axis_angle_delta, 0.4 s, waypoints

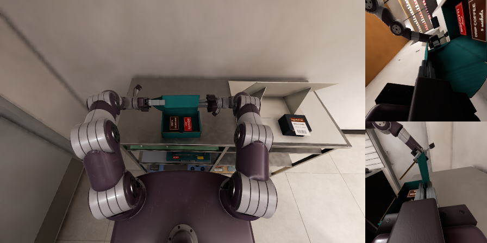R 549 -69 143, -5 100 0, 100 5 1, 8. L 514 106 196, 3 -100 0, 59 2 -81, 2. Base. Head 0 57. Camera 14 0 781, 54 0 -84, 0 -100 0

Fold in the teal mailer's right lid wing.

right position: 0.1 0.0 0.0; rotation: 0.10 0.54 -0.84 1.4; gripper: 0.6
left position: -0.2 -0.1 0.3; rotation: -0.03 1.00 -0.01 3.9; gripper: 4.0
